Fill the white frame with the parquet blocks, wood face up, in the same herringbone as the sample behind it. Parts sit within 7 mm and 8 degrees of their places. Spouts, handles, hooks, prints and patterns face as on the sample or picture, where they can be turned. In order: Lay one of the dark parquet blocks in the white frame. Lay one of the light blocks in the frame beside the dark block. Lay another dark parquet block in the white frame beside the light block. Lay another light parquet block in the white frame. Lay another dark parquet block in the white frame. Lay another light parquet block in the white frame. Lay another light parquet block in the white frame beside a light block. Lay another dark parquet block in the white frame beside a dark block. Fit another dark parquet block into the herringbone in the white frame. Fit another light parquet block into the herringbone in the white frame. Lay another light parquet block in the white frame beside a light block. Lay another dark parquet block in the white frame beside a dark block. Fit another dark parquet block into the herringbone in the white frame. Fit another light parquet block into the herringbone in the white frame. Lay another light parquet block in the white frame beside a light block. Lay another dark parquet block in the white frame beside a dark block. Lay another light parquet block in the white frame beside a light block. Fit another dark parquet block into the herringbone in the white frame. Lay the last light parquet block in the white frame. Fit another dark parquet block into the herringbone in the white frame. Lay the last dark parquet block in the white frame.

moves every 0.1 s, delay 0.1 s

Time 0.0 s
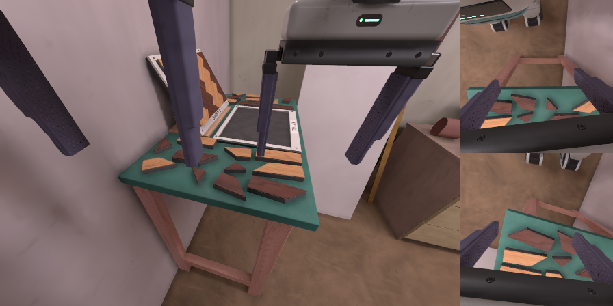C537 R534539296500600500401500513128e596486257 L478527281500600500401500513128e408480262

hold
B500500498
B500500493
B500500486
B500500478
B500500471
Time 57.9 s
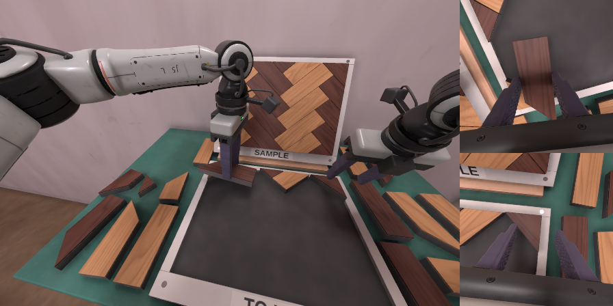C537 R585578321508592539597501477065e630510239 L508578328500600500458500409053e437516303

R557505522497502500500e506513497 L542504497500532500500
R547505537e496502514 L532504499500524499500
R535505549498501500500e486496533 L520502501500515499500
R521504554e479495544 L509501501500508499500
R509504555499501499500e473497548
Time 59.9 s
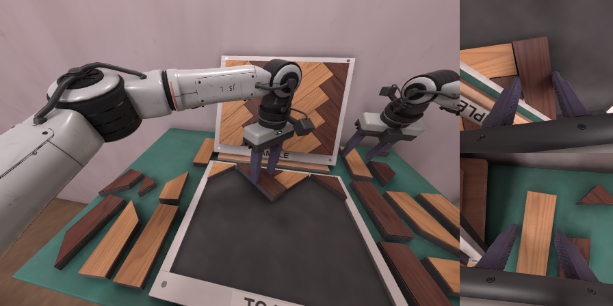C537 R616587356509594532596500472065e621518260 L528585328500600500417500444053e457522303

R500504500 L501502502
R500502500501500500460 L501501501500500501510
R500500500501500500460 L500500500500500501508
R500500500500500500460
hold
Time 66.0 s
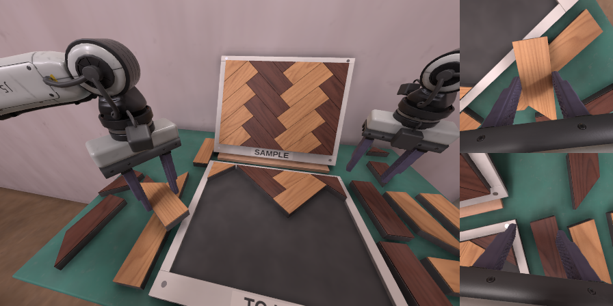C537 R603579327506599512587500450069e626512248 L467577305499600499437499423053e393522285

R552507523494485502500 L541502527501454500500e539485521
R545507523495486501500 L538502526501457500500e537488517
R538506522496487501500 L535503525501460499500
R529504519496490500500 L534503524501460499500
R519504514497493499500 L535505523501460499500
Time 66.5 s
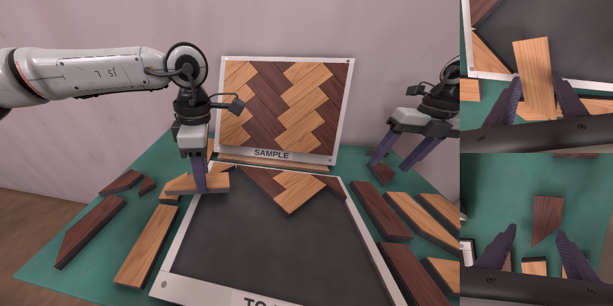C537 R628582338499600502596501474069e621519260 L488578319499600499515499401053e415515296

R510502509499496499500 L529505519501468500500
L519503513501478500500
L509501507501488499500
hold
hold
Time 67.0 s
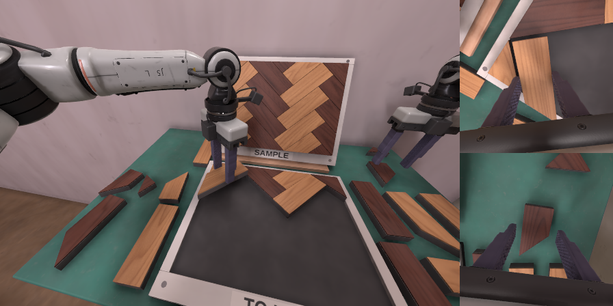C537 R632583341500600500598500478069e614522268 L500580327500600500556500417053e430514301

L500499500
L500499500500500500500
R500502500 L500502500
R500504500 L499505501
R500507500 L499508501
R500509500 L500509500
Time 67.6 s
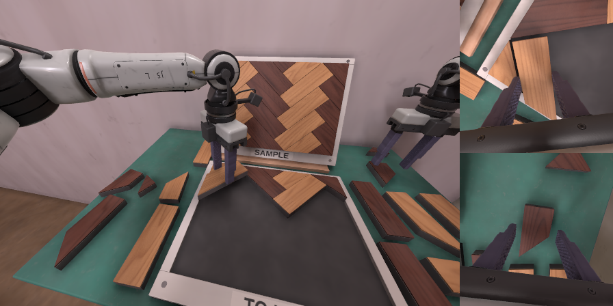C537 R632584341500600500598500478069e615522268 L500582327500600500556500417053e429514301

R500510500 L500509501
R500509500 L500509503
R500508500 L499508505
R500507500 L499505505
R500505500 L500502504
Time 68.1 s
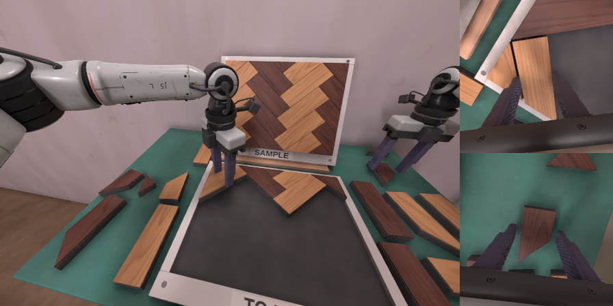C537 R632589341500600500598500478069e616524268 L499586329500600500556500417053e429517302

R500502500500500500460 L500500502500500500510
R500500500500500500460 L500500501500500500508
R500500500500500500460
hold
R500500500500500500460
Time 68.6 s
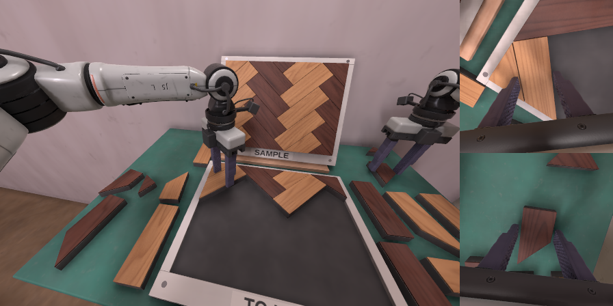C537 R632590341500600500598500478053e616524268 L499587329500600500556500417061e429518302

R500500500500500500490
R500500500500500500490
R500497500500500500490 L500497500
R500492500 L500492500
R500486500 L497489501501499500500
R500481500 L491488503501496499460
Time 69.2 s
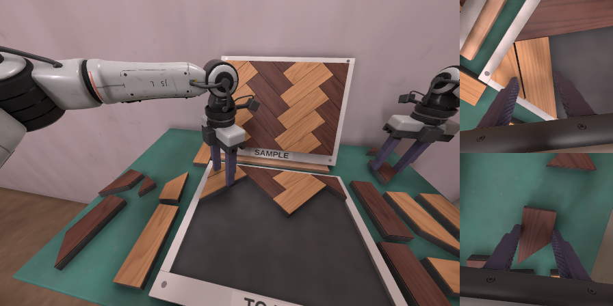C537 R632588341500600500598500478053e616524268 L499584330500600500556500417061e429517302

R496480498500498500500 L482489508502491497460
R489482495500496500500 L472491514504486495460
R478487487500492500500 L466494520505483494500e464498487
R466491480500487500500 L465495526505481495460
R458494475499483501500e516488473 L470496533506480495479
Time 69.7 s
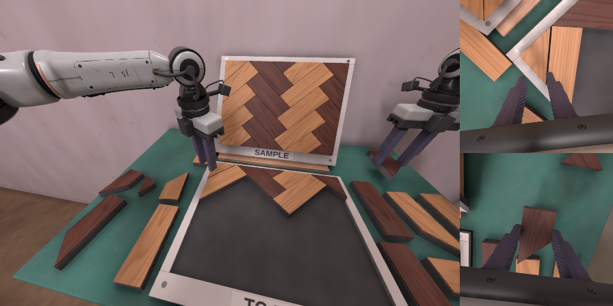C537 R625579337501600501599499488053e618518264 L486580337507599508574500433024e417515297

R452495473499481501500e512489478 L477498540507480495500
R450497472499480501500 L484501544508479496500
R450499472499480501500 L493504546508479497500
R450501471499480501500 L501506545508481498500
R449503471499480501500 L506507542508482498500
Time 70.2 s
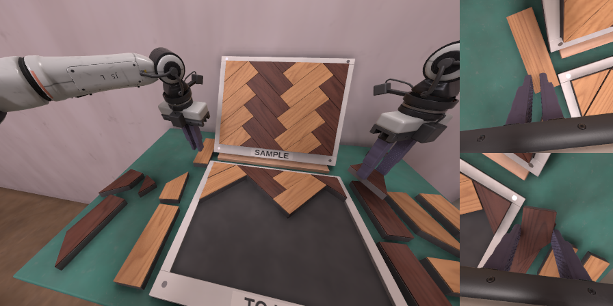C537 R599577322501600501597499525053e625514252 L476580360509597524594499467013e412517296

R451505473499481501500 L508506533507486499500
R454506475499482501500e496495502 L507504521505491500500
R463505480499486501500e496494502 L504502511503495500500
R476503486499491501500
R487502493500495501500 L501500501
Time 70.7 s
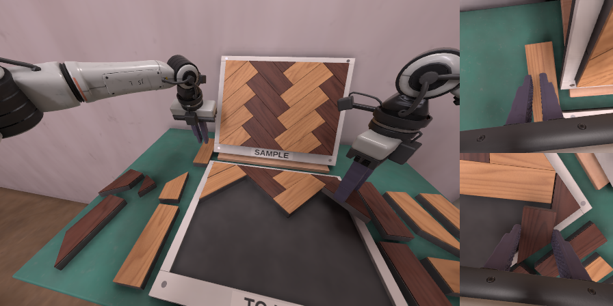C537 R575580309501600500584499554053e624511251 L479582373504594534599500486013e421519300

L501500500
hold
hold
hold
R500503501
R500507502 L500501500
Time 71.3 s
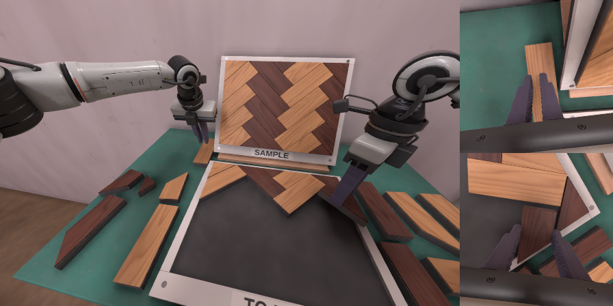C537 R573580308500600500583500556053e624511252 L479582373504594534599500486013e421519300

R500509501 L500504500
R500509501 L500508500
R501509502 L500510500
R502509503 L500511500
R503507504 L500510500
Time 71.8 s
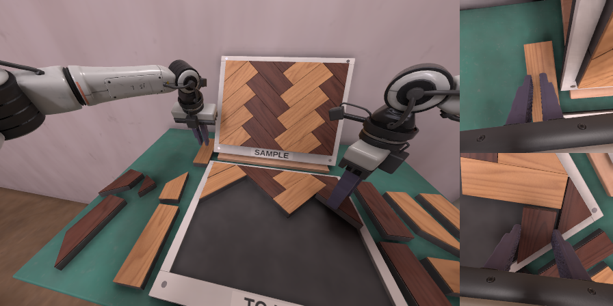C537 R574585308500600500583500556053e624513253 L479585374505594534599500486013e420520300

R502504504 L500508500
R501501503 L500505500
R501500502500500500510
R500501501500500500508 L500502500
hold
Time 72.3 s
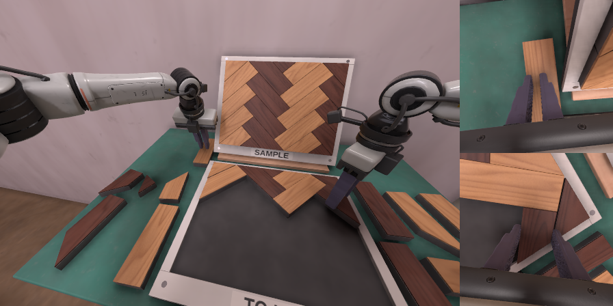C537 R575587310500600500583500556053e624514254 L479588374505594534599500486013e420521301

R500500500
hold
hold
L499502500
R500495500 L494502497
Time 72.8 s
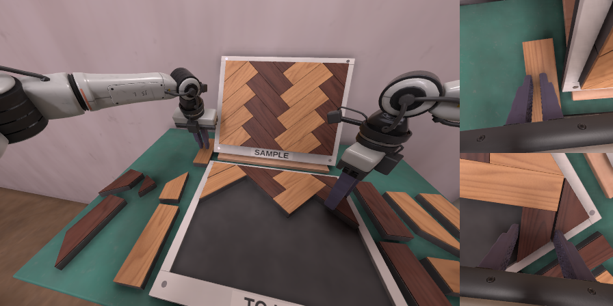C537 R575587310500600500583500556061e624514254 L479588374505594534599500486013e420521301

R501491500 L488502492
R504488500500504500500 L479502486e478495490
R510488500500508500508 L473502482
R519492499500515500500 L477502484
R528496498499522500500 L484501489
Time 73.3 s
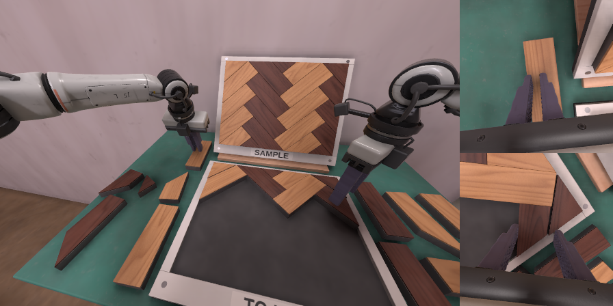C537 R577582310500600500586500551061e625513252 L471589368505594535599500486013e411520296

R535498498499526500500 L492497495
R536500498500527500500e511503481 L497492498499500500540
R534503497500526499500 L501485499497500500540
R531506497500524499500 L502483499494500501540
R523506498500518500500 L504490499490500502540
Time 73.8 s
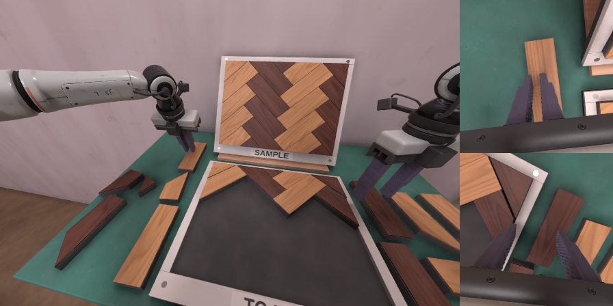C537 R595582309500600500600500506069e630515243 L467585365505594532599500486013e407519294

R514504500500510500500 L506498498486501503540
R506501500500504499500 L507502497483501503522
R501500500500501499500 L507503497484501502500
R500500500 L505502498489501502500
L503501499493500501500
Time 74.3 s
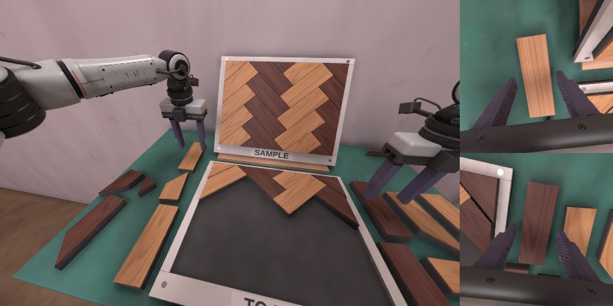C537 R602583308500600500599500487069e632518240 L470583364501600506599500485069e423519301

hold
hold
hold
R500503500
R500507500
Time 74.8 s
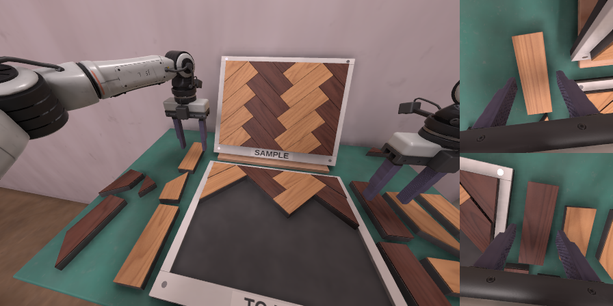C537 R602583308500600500599500487069e632518240 L471583364500600500599500485069e428520302

R500511500 L500500500
R500512500
R500511500
R500508500
R500506500
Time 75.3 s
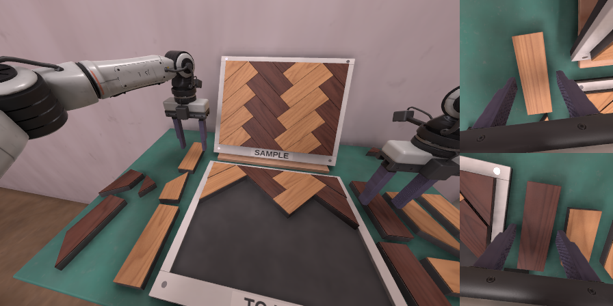C537 R602589308500600500599500487069e633519240 L471583364500600500599500485069e427520302

R500504500500500500460
R500501500500500500460
R500500500500500500460
hold
R500500500500500500460
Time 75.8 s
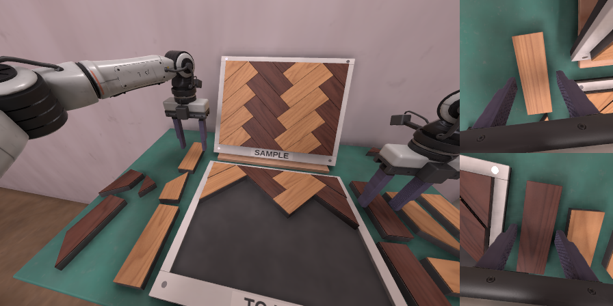C537 R602590308500600500599500487055e633520240 L471583364500600500599500485069e428520302

R500500500500500500490
R500499500500500500490
R500495500500500500490
R500490500
R500484500
R498479500
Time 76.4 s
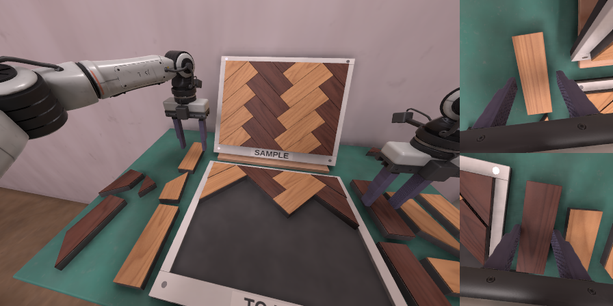C537 R602588308500600500599500487053e633519240 L471583364500600500599500485069e427520302

R491480500500498500500e495489502
R482484500500495500500e493488506
R464488501500491500500e489487514
R449492502500487500500e484486522
R439495502500484500500e479485527
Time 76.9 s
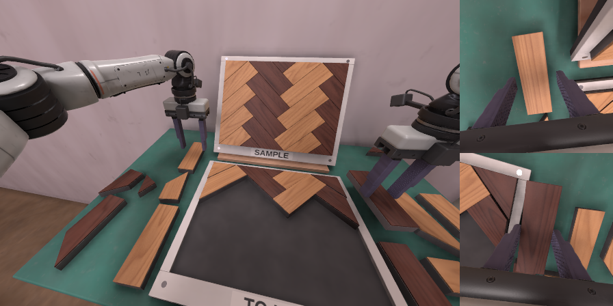C537 R593579308500600500600500495053e629514243 L471583364500600500599500485069e427520302

R435496502500482501500e474485530
R434497502500482501500e470486532
R433499501500482501500e466488533
R433502501500482501500e462491533
R434504502500483501500e458494532
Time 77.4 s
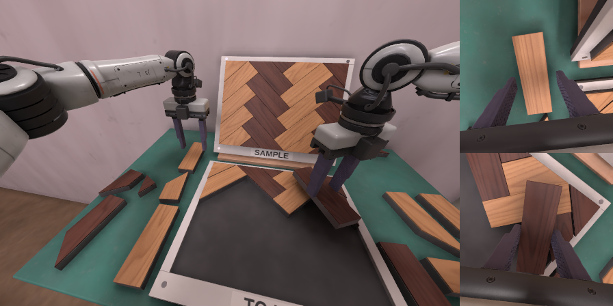C537 R557577309501600500596499528053e613505260 L471583364500600500599500485069e428520302

R438505503500484501500e457497529
R444505502500485501500
R459504501500489501500
R475503501501493501500
R489501501
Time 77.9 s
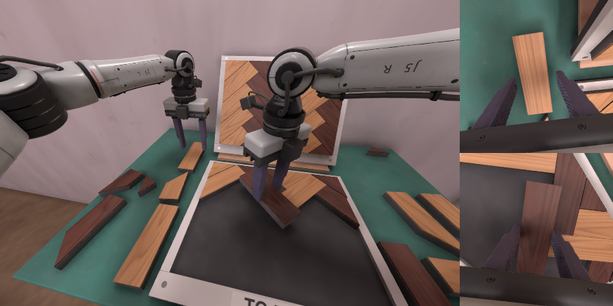C537 R526579310501600499584500554053e591504275 L471583364500600500599500485069e428520302

hold
hold
hold
R500504501 L498502499
R500507502 L497505497
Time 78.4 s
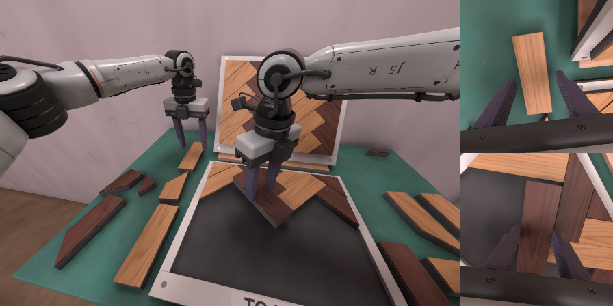C537 R523580310500600500583500556053e590504276 L471583364500600500599500485069e428520302

R500509502500499500500 L497507497
R500509501 L497506498
R501510502 L498507499
R501509503 L499508500
R500506504 L500509500
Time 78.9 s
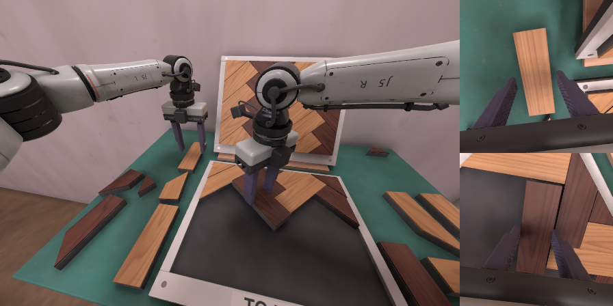C537 R523585311500600500582500557053e589506277 L470586362500600500599500485069e425521302

R500503504 L500508500
R500502503 L500506500
R500501501500500500510 L500503500500500500460
R500500501500500500508 L500501500500500500460
L500500500500500500460
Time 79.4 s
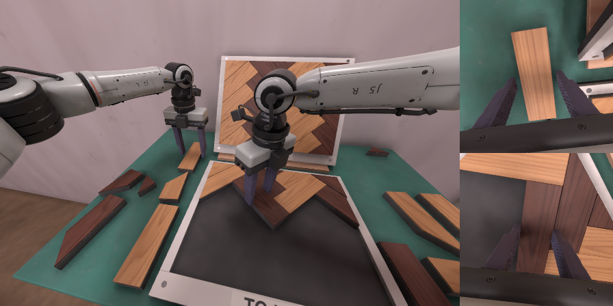C537 R523587313500600500582500557053e589508278 L470590362500600500599500485069e424523302

R500501500
L500500500500500500460
L500500500500500500490
R500500499 L500499500500500500490
R500496499 L500495500500500500490
R501491500 L500489500
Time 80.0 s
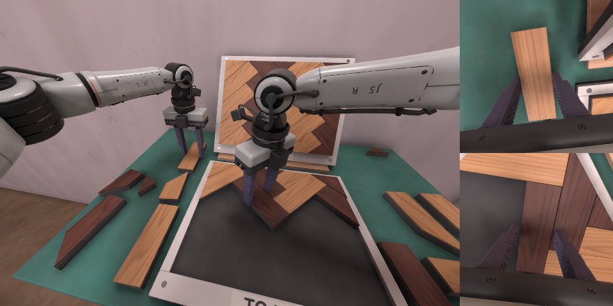C537 R523587313500600500582500557061e589508278 L470590362500600500599500485053e424523302

R507488500500502500500 L500483500
R515488498500503500508 L501480498
R529491496500505500500 L503481492500502501500
R541494495500508500500e532496481 L504484483500504501500
R548496494500510500500e536498477 L509490469500507500500
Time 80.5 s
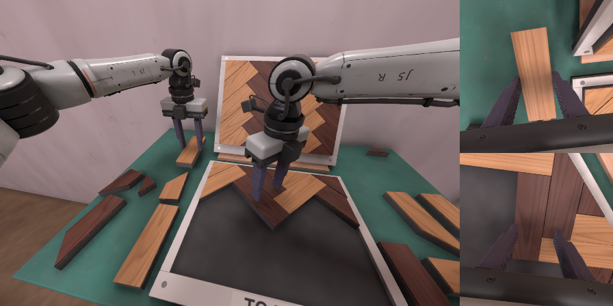C537 R530581312500600500585500553061e595506274 L470581361500600500599500483053e425519301

R551496494500510500500e537502474 L514494456499509499500
R553497494499510500500e536505472 L519496448499511500500e483489489
R553497493499510499500 L523495445499512500500
R553498493500510499500 L528496445499513500500
R553499494500510499500 L533497448499513500500
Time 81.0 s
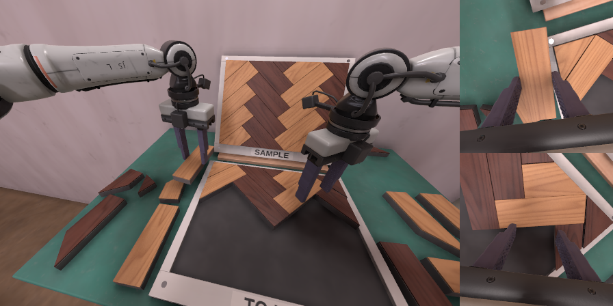C537 R559579309499600500593501536069e615507259 L479578337500600501594501466053e416513296

R553500494500510499500 L538498451499513500500
R553501494500510499500e522511471 L542499455499513500500
R553503494499510500500e519511472 L546500460499512500500
R553503495500510500500 L550500464499512499500
R553505494500510499500 L553502470499513499500
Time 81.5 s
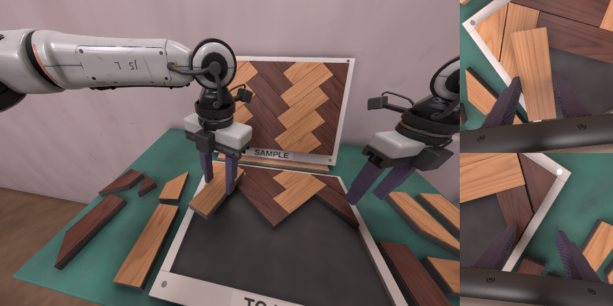C537 R588580305499600500599501517069e630514242 L500577311499600501583501444053e427509298

R552506494500510499500 L555503475499513500500
R549506495500510499500 L557503480500513499500e556498499
R545506494500509499500 L558504484500512499500
R532503496500506499500 L556504488500511499500
R519502498500503499500 L550504492500511499500
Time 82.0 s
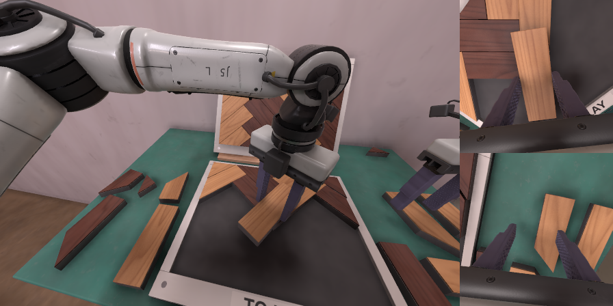C537 R616583302499600500600501498069e637523230 L531579298499600500566500425053e457508298

R509501499500502499500 L537503497501508499500
R502500500 L522501500501504499500
L510500501500502499500
hold
hold
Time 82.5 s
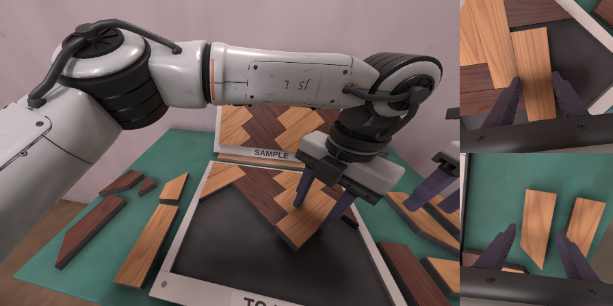C537 R622583301500600500600500494069e638524228 L549580295500600500556500417053e474512294

hold
R500502500 L500503501
R500505500 L500507502
R500508499 L500509501
R500509499 L500509501
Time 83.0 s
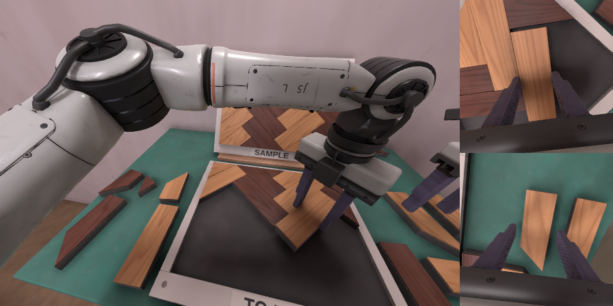C537 R622584301500600500600500494069e638525228 L549582296500600500556500417053e474513295

R500510500 L501509502
R500509500 L501509503
R500507500 L501506504
R500505500 L502503504
R500504500 L501501503
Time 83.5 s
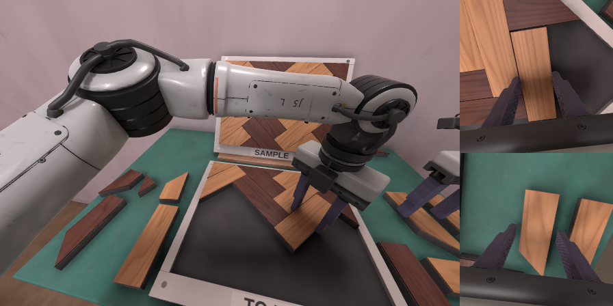C537 R621589301500600500600500494069e638526228 L549586297500600500556500417053e474515296

R500502500500499500460 L500501501501500500510
R500500500500499500460 L500500501500500500508
R499500500500500500460 L500500501500500500500
hold
R500500500500500500460 L500500500
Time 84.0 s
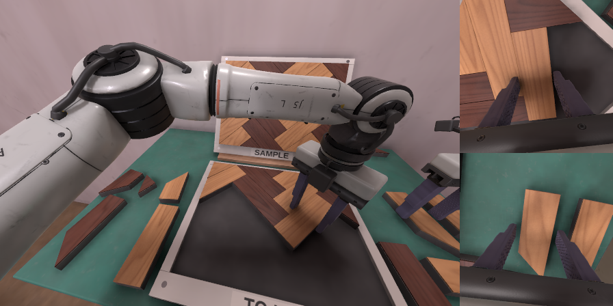C537 R621590301500600500600500495059e638527228 L550587298500600500556500417063e475516296

R500500500500500500490
R500499500500500500490
R500495500500500500490 L500495500
R500489500e498492501 L499490500
R500483500e498491501 L492488501499499500500
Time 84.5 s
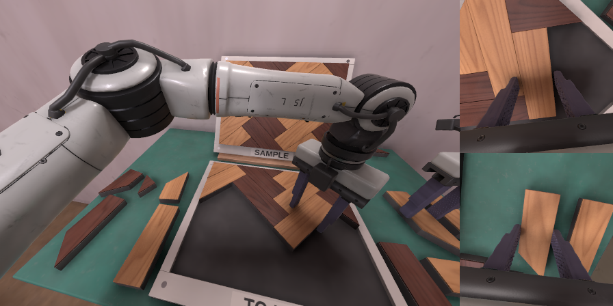C537 R621589301500600500600500495053e638526228 L550585298500600500556500417061e475515295

R499479500 L482489504499498502508
R492482500499502500500 L467492508498496503500
R483486501499504500500 L453494511496494504500
R467490503500506500500 L442495514495492505500
R453493503500509500500 L438496514495492506500
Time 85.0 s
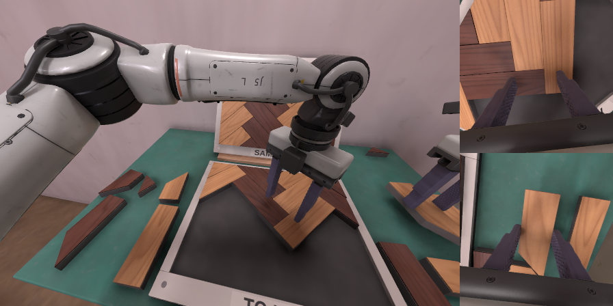C537 R616580301500600500600500490053e637522230 L532581302495600496563499422069e463512299

R445496502500512500500e489483519 L438496514495492506500
R441497503500513501500e486480522 L438496514495492506500
R440496503500513501500e483480526 L438497514495492506500
R440497503500512501500e479480528 L439498515495492506500
R440498503500512501500 L439498514494492506500
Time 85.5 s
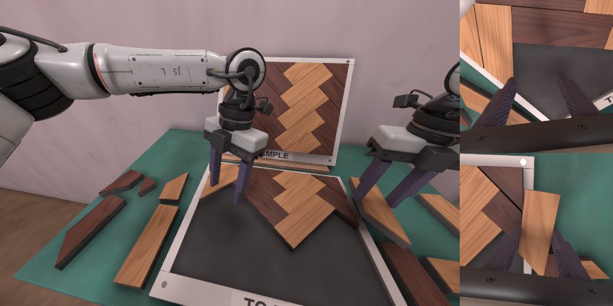C537 R584578303501600500595499468053e630513241 L498579310487598485574500433069e436512301

R439498503500513501500 L439499514494493506500e463503492
R439499503500513501500 L439500514494493505500e465503491
R440499503500513500500 L439501515494492505500e468499488
R440500504501513500500 L439503515494492505500e474495487
R440501504501513501500 L440503515494492505500e478495487
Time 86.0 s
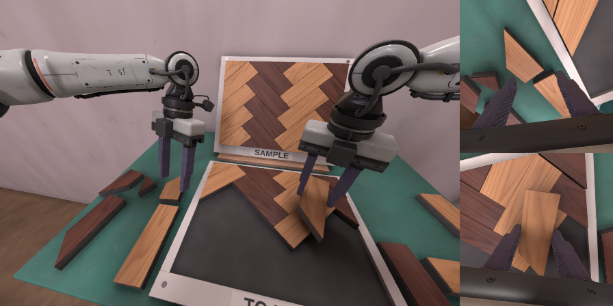C537 R551577305501600499584499446053e612502259 L464579318482594471584499445069e415514296

R440502503500513501500 L440504515494492504500e480501490
R440502503500513501500 L440504515494492504500
R440503504501512501500 L443505514494493504500
R441504504501512501500 L450505512495494504500
R444503503500512501500 L464503509497496503500
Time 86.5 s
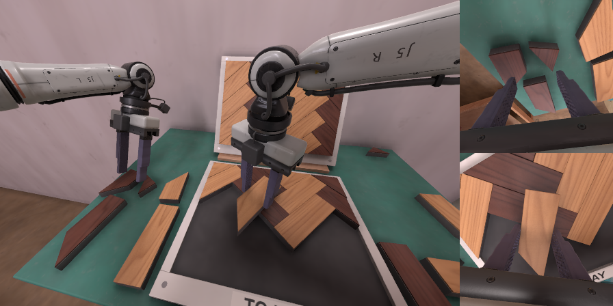C537 R517579306501600500568499427053e585496272 L431581326481588457591499459069e405516291

R449503502500511501500 L478502506498498502500
R464502502501508500500 L490500503
R479501502501504500500
R491500501500502501500
L501500501
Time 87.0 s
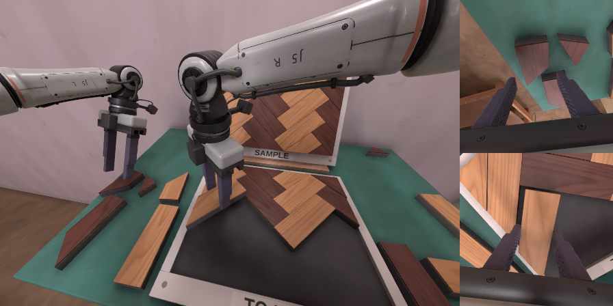C537 R496580307501600500557499418053e563497277 L422582328481587454592500461069e403518291

R500500500
hold
R500500500
R500503502
R500506503
R500508502
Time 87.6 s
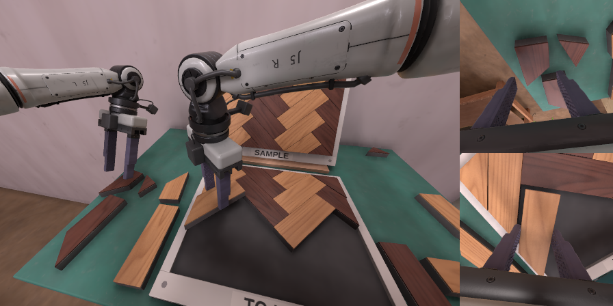C537 R496581308500600499556500417053e563498277 L422582328481587454592500461069e403518291

R500509501501500500500
R500510502
R499509504
R499506506
R500504505
